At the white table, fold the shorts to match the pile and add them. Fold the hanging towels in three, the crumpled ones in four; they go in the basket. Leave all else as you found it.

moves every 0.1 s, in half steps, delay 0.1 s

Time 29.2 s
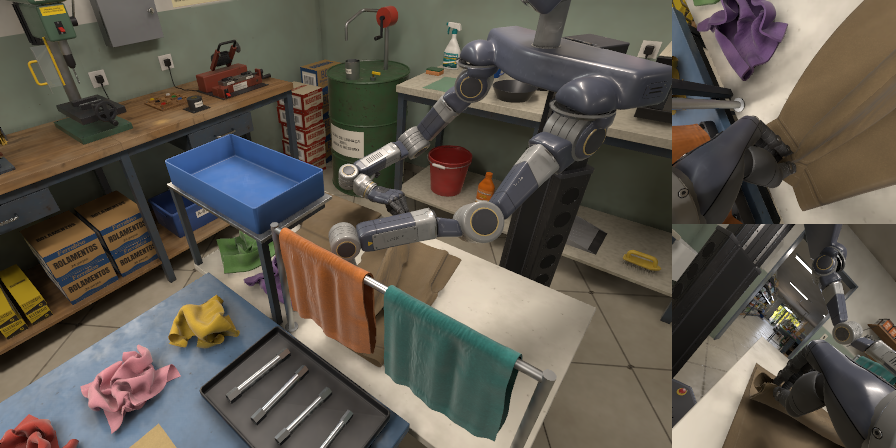C536 R543689512546579459565439455000t515534623i521548625m504545625r488547621l473585610e560654584 L498696415544580459571441462001t517466625i522449626m502451626r487453621l472451609e568631429

R494552508495498496500e479496475 L496526505494500495500
R498542506497498498500 L500520503495498496500
R500526503 L503510502
R502510501 L504504501497500500500
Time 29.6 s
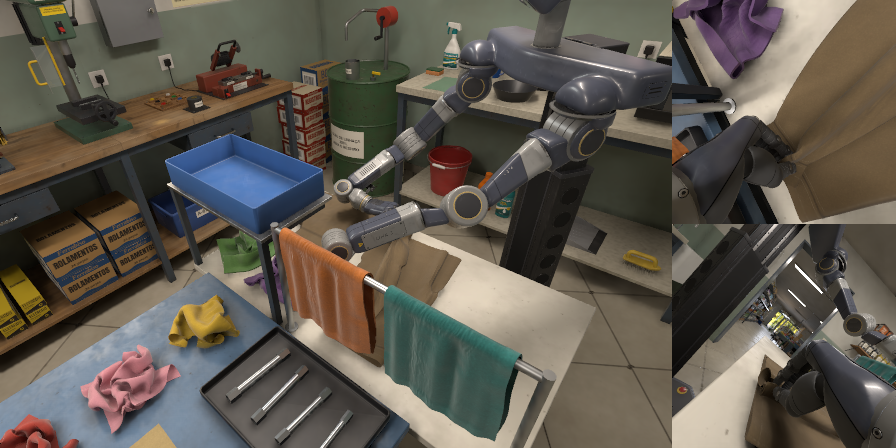C536 R541700514549575456564435460000t515534623i521548625m504545625r488547621l473585610e557653580 L496702416548576456569437465001t517466625i522449626m502451626r487453621l472451609e562626436

hold
hold
R503496500502500504500t504533484i497478488 L506496499505500504500t504457478
R503494500507500507500t503523490i498488494m501500497r499507501l500498500 L506494499507500507500t502469487i498514494m502504496r499493501l498494501
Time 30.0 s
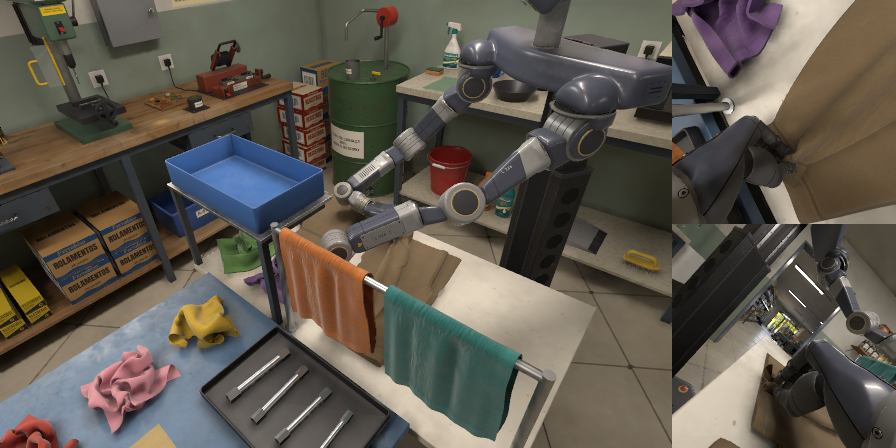C536 R541702514549575456565435460000t515534623i521548625m504545625r488547621l473585610e556653579 L496702416548576456569436466001t517466625i522449626m502451626r487453621l472451609e562625437

R504492498511500513500t501502499i500509500m500511499r499515501l500495500 L506494499511500513500t499495497i499492500m502488499r500485501l498484502
R507490497514500515500t500487502i501521501m500527501r500523501l499496500 L506494499514500515500t498514500i500480500m501480500r499478501l500478501
R507490497515500516500t501483502i504524500m500525501r500520500l500495499 L507492500517500517500t498518500i498479500m501479500r500484500l502479499
R504492498514502518500t500484502i502519500m500517501r501512499 L507492500519502518500t499517500i498482499m501484500r501491499l502488498
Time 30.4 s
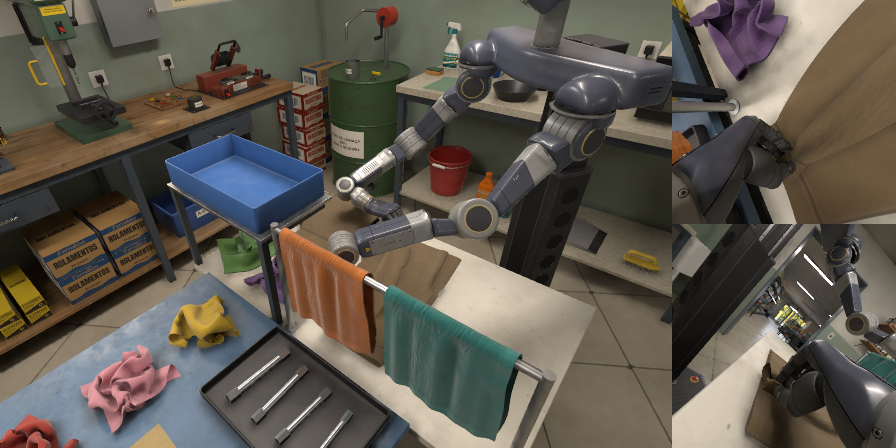C536 R541701514542582462570444456010t515533623i520557625m504558624r487562622l472580610e558653582 L496702416541583462574445461010t516466624i523441626m503440625r487438622l470436611e569632430

R504494498514502518500t500494500i501508499r500506499 L507494497518502520500t500507499i498492499m501493499r501493499l501494499
R504494498517502517500i500501500m500501500 L504496498518500520500t500501500i499498500m501498500
R504494498517502517500e498492513 L504496498519500518500i500501500e533520482
R504496498515504516500 L506494499519502518500
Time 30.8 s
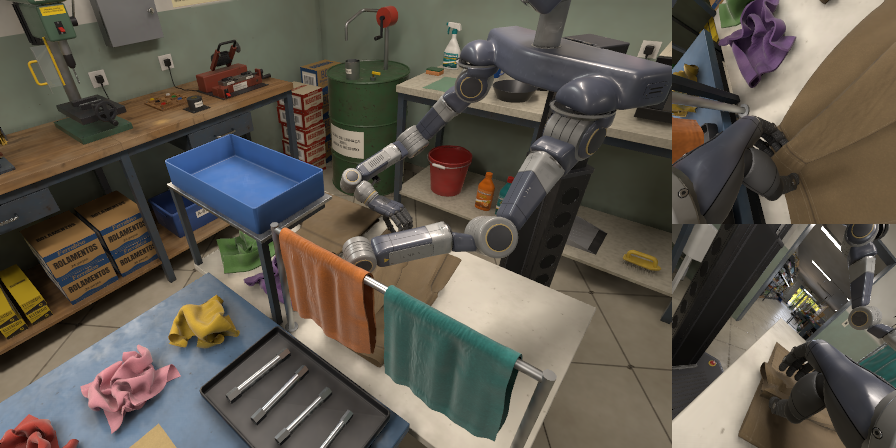C536 R541700513531591473576459449041t515519624i521575625m504575625r487575621l472577609e560653586 L496701416528592473581462454042t515482624i521425625m504425625r488426621l472423609e578640424

R506498499515504516500 L507494497516502519500
R506496499515502516500 L507496497516500519500
R504496498514502518500 L504496498517500517500
R504498498516502519500 L504498498517502517500
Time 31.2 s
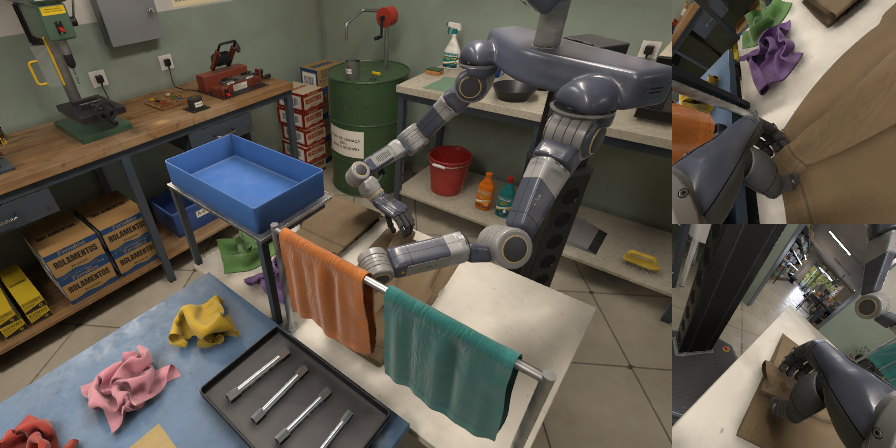C536 R541700513518597484579476443041t515519624i521574625m504575625r487575621l472577609e561652588 L497700416514598486584480450041t515481625i521426625m504425625r488425621l472423609e585645422

R504498498516500519500 L504498498515502516500
R506498499516500519500 L504498498515500516500
R506498499516502519500 L504498498515500516500
R506498502516502519500 L504496498514500515500
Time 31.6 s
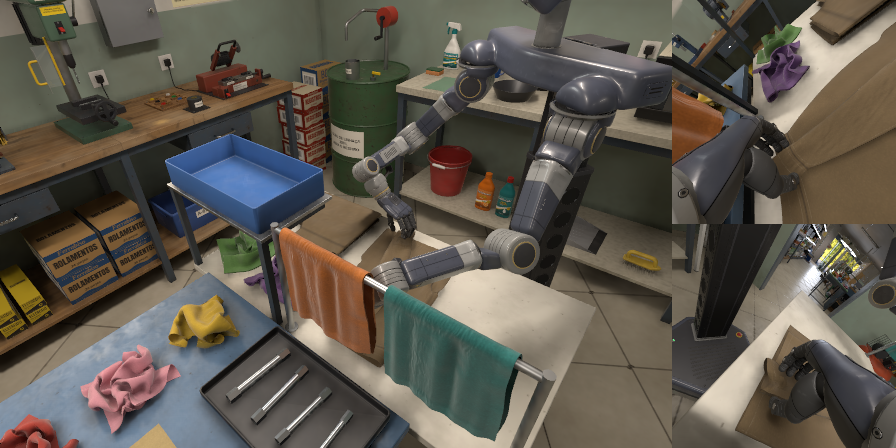C536 R541699513504600496580494441041t515519624i521574625m504575625r487575621l472577609e560651589 L496700416502600498585498448041t515481625i521426625m504425625r488425621l472423609e590649422

R504498501516500519500e483486500 L501496498514502515500
R506500499519500518500 L501498498513502517500
R507500500518502520500 L501500498514500515500
R507500500516500519500 L501500498514500515500
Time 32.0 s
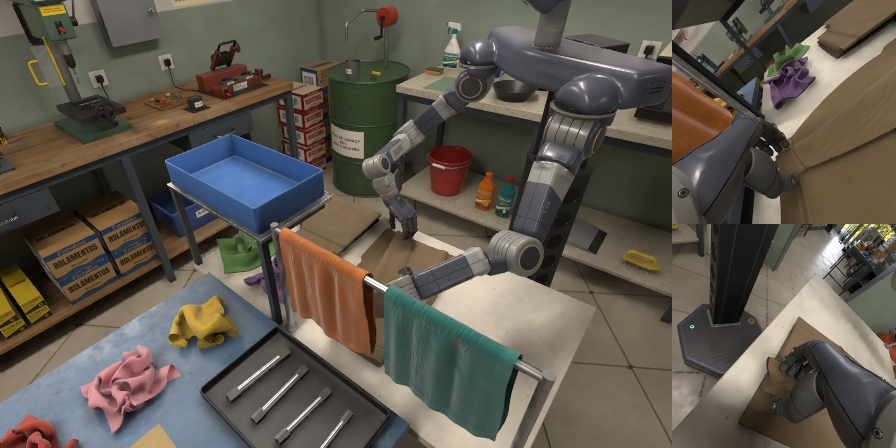C536 R541699514490599509579514441041t515519624i521574625m504575625r487575621l472577609e557649589 L496700415490599509584513447041t515481625i521426625m504425625r488425621l472423609e593651423

R506498502514500518500 L500498497512500514500
R506498502514500518500 L501498498511500513500
R504500501512500514500 L501498498507500510500
R503500502509500509500 L503500500505500506500
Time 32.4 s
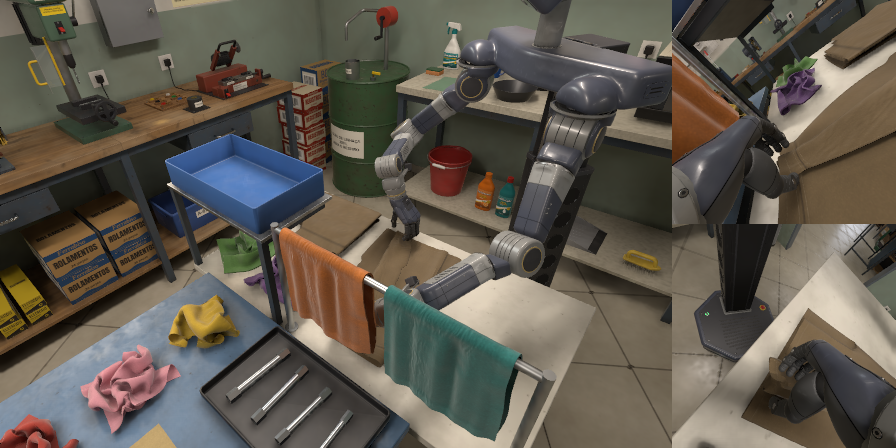C536 R542699514476595521576532443041t515519624i521574625m504575625r487575621l472577609e554648588 L495700415480596518582527449041t515481625i521426625m504425625r488425621l472423609e594652424

R503500502504500505500 L502500501
hold
hold
hold
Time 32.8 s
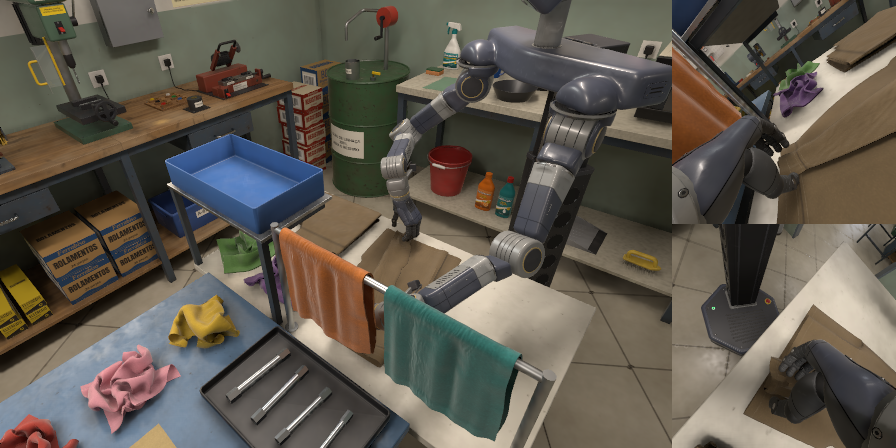C536 R542699515472593525574537444041t515519624i521574625m504575625r487575621l472577609e553647587 L495700415477595520581530450041t515481625i521426625m504425625r488425621l472423609e594652424

hold
R505496489501498498500 L510496507503502502500
R510492475503494500500 L518494516504504505500
R514490461503492500500 L526496522504504508500
R514490451502492497500 L532496528506504509500
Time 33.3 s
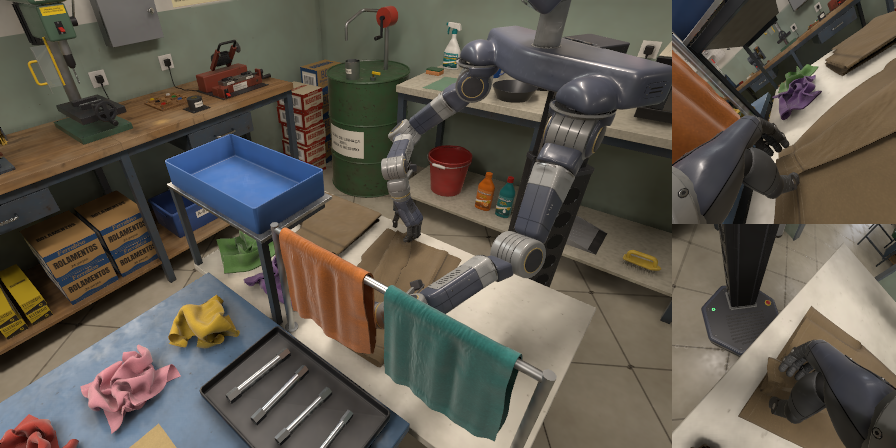C536 R543699512472593525576537446041t515519624i521574625m504575625r487575621l472577609e551647584 L497699417476594522580533449041t515481625i521426625m504425625r488425621l472423609e596654425

R513492445502492497500 L534496532505502506500
R509496440501494498500 L534498532504502505500
R506500433e474486434 L533500533
R502502430 L530502534
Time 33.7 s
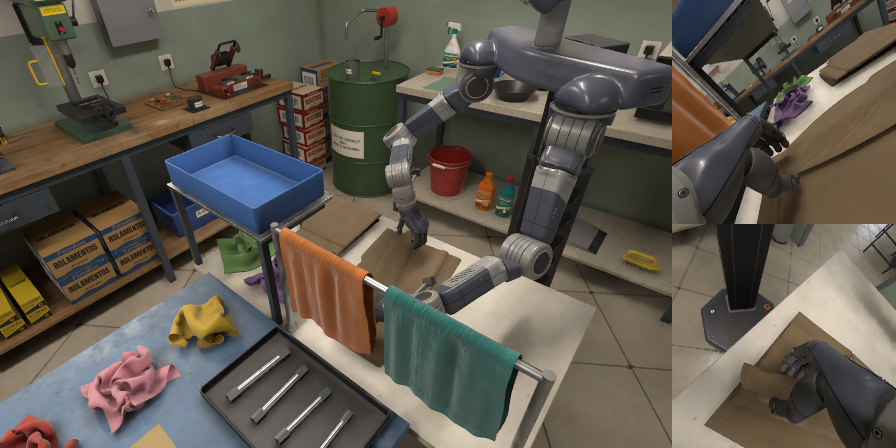C536 R545697500473593526579537451041t515519624i521574625m504575625r487575621l472577609e546645571 L503699423471592526577539449041t515481625i521426625m504425625r488425621l472423609e604660430

R497508439 L523504529
R496512455 L518506526
R494518478 L510512520
R491520496 L504516515
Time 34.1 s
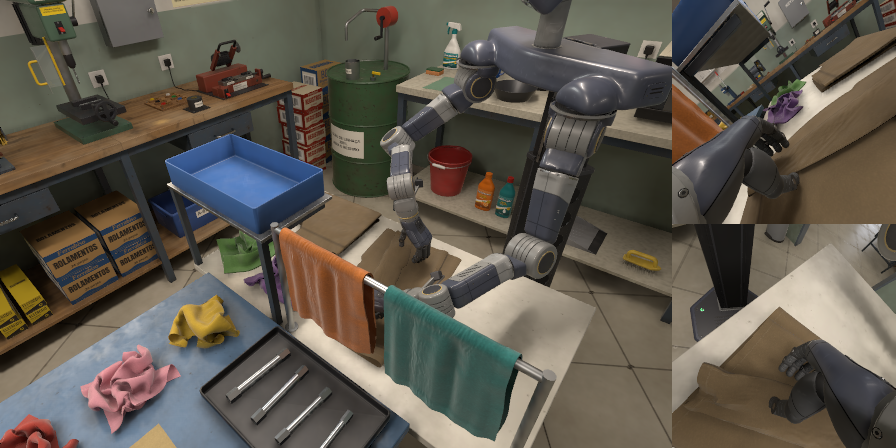C536 R544699486473593526579537452041t515519624i521574625m504575625r487575621l472577609e542643559 L509700429471592526577539449041t515481625i521426625m504425625r488425621l472423609e609664435

R490514507 L496508512
R492504511 L493502510
R488500513 L489498512
R484498518 L488498513
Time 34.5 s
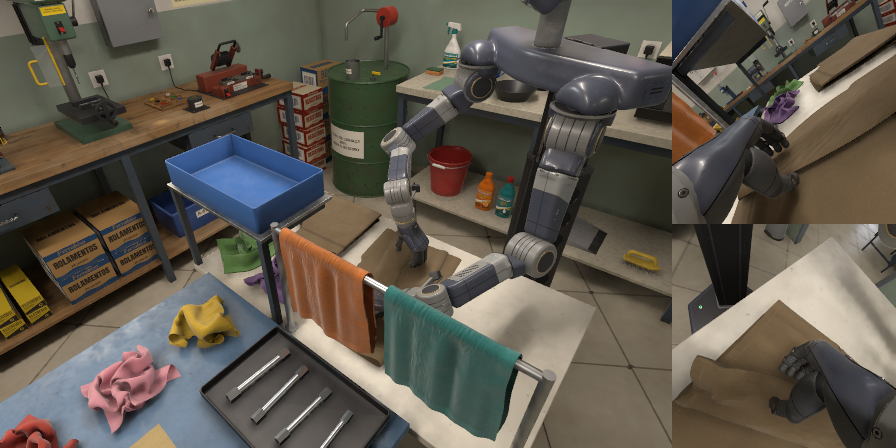C536 R542702486473593525579537451041t515519624i521574625m504575625r487575621l472577609e543643559 L508702431471592526577539449041t515481625i521426625m504425625r488425621l472423609e609664436

R480498520 L485498517
R480498520 L484498518
R479500522 L483498517
R480500520 L483498517
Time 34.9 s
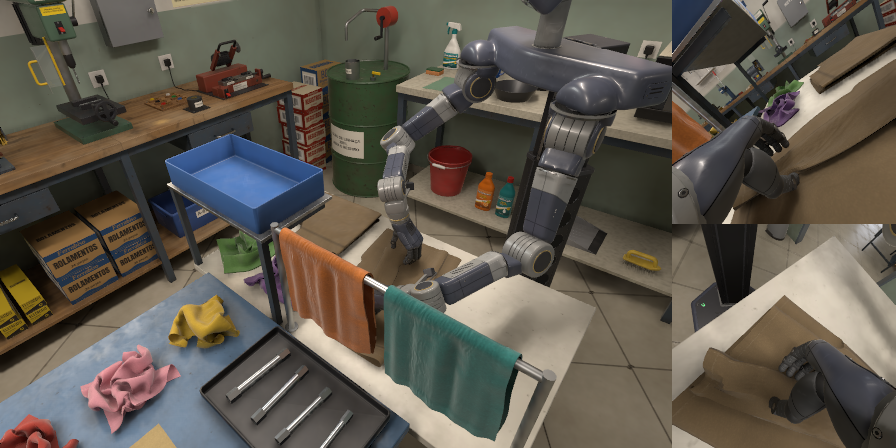C536 R538702490473593525579537451041t515519624i521574625m504575625r487575621l472577609e543643562 L505702435471592526577539449041t515481625i521426625m504425625r488425621l472423609e608664436

R480500520 L485498517
R483498517 L487498515
R487498515 L491498513
R492498511 L493498510
